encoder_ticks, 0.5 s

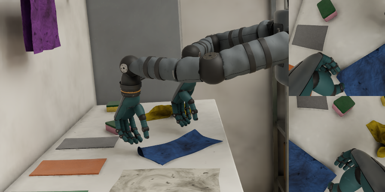R joints 80 35 -88 110 70 -91 118, 401 -70 58, -30 34 -89, 66 -60 -45, 48, tips 15 16 124, 21 78 126, 4 79 125, -13 79 122, -27 81 109. L joints 75 11 -67 45 70 -84 -13, 543 85 54, -35 29 -89, -63 63 46, 30, tips 15 -24 124, 21 -69 125, 4 -69 125, -13 -70 121, -27 -72 109. Torso joints 769. Camera 379 1201 401, 13 -97 -19, -99 -11 -8
2956,2450,1042,3301,2848,1010,3395,48,15,16,124,21,78,126,4,79,125,-13,79,122,-27,81,109,2905,2174,1287,2565,2842,1087,1898,30,15,-24,124,21,-69,125,4,-69,125,-13,-70,121,-27,-72,109,769

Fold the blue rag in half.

2999,2429,1016,3359,2802,984,3277,64,15,7,124,21,86,126,4,86,125,-13,86,122,-28,89,109,2847,2347,1304,2854,2839,1096,1980,30,15,-24,125,21,-69,125,4,-69,125,-13,-70,121,-27,-72,109,769
